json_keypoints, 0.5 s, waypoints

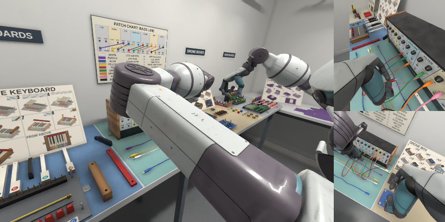R 625 -399 237, -22 16 -96, 98 7 -21, 8, tips 24 38 133, 26 78 135, 9 54 92. L 766 -133 109, 29 -32 -90, -10 -95 31, 0, tips 25 -45 133, 28 -68 135, 9 -56 78. Base. Camera 226 441 450, 70 -62 -36, -64 -76 7
{"right": {"points": [650.9, -418.1, 352.7, 611.2, -400.3, 240.0, 638.1, -398.5, 234.2], "thumb": [23.7, 38.1, 132.9], "index": [26.2, 78.1, 135.1], "middle": [8.9, 54.3, 92.3]}, "left": {"points": [730.9, -94.4, 216.8, 765.2, -142.7, 111.9, 767.2, -123.7, 105.7], "thumb": [24.7, -45.3, 132.7], "index": [27.5, -68.1, 135.2], "middle": [8.9, -55.7, 78.1]}, "base": [0.0, 0.0, 0.000]}

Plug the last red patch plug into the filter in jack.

{"right": {"points": [650.9, -418.7, 352.4, 610.9, -400.9, 239.8, 638.3, -399.1, 233.9], "thumb": [23.8, 38.2, 132.9], "index": [26.0, 77.9, 134.9], "middle": [8.9, 54.4, 92.4]}, "left": {"points": [796.7, -83.7, 199.2, 837.1, -132.1, 96.6, 837.1, -113.3, 89.7], "thumb": [25.7, -54.7, 128.2], "index": [29.4, -58.6, 129.7], "middle": [8.9, -55.1, 78.9]}, "base": [-0.1, 0.0, 0.000]}
